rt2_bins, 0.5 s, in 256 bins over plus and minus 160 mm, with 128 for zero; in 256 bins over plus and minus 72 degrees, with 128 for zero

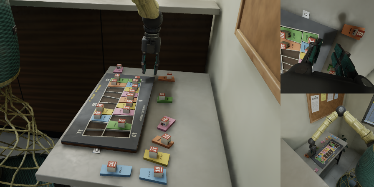R 760 -85 85, -2 0 -100, 93 -36 -1, 40. Base. Camera 457 -1090 541, 22 84 -49, 97 -24 1

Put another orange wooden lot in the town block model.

0 205 150 124 128 128 132 164 128 128 128
